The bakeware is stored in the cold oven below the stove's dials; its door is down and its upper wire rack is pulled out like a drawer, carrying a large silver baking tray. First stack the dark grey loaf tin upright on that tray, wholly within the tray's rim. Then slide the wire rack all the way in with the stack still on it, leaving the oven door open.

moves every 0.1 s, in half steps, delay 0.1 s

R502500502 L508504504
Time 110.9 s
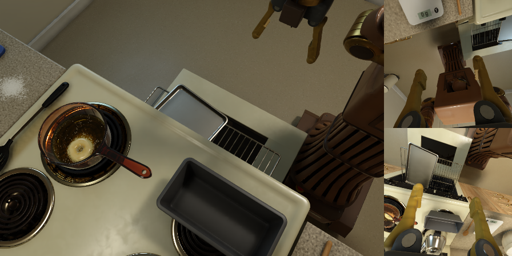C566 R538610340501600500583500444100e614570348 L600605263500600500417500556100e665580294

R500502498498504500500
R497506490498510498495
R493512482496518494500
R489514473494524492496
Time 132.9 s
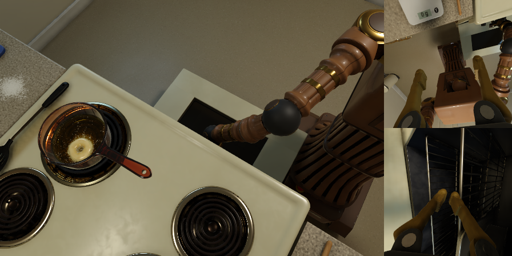C566 R503759303488571430436440451013e550657328 L600605263500600500417500556100e665580294

R558498581500500500528e496502506
R559496585e496504506
R561494587500500498537
R561492587
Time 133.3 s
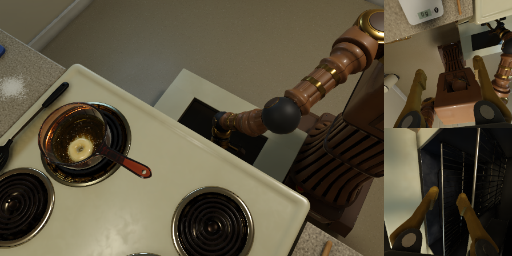C566 R512759317487571430436440451051e549656329 L600605263500600500417500556100e665581294

R560492583500500500536
R554492577e493510512
R548492567500498500520e495514510
R541494556e498514508
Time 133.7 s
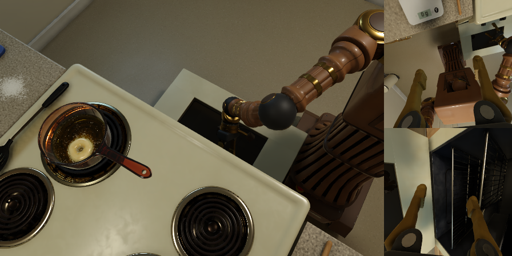C566 R521758330487571430436440451097e547656332 L600605263501600500417500556100e665581294

R532494544e498510506
R520496529e500512504
hold
hold
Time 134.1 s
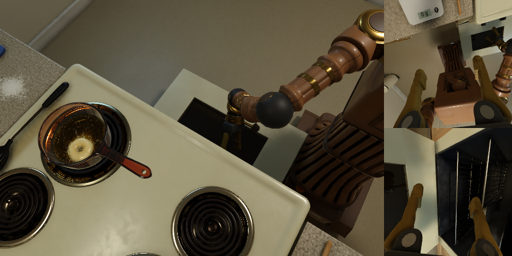C566 R524757335488571430437440451099e546657334 L600605263500600500417500556100e665580294

hold
hold
hold
hold
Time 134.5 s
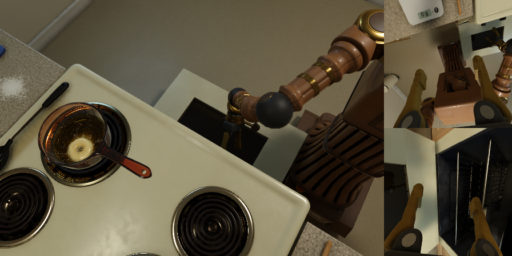C566 R525757336488571430437440451099e546657334 L600605263500600500417500556100e665580294

hold
hold
hold
hold
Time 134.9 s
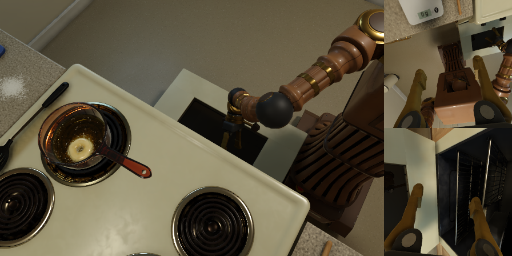C566 R525757336488571430437440451099e546657334 L600605263500600500417500556100e665580294

hold
R502498502
hold
hold
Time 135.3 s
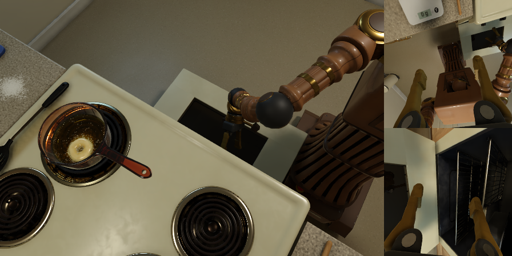C566 R525757336488571430437440451099e546657334 L600605263500600500417500556100e665580294

hold
hold
hold
hold
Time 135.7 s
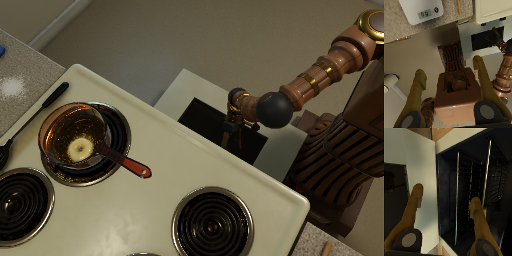C566 R525757336488571430437440451099e546657334 L600605263500600500417500556100e665580294

done
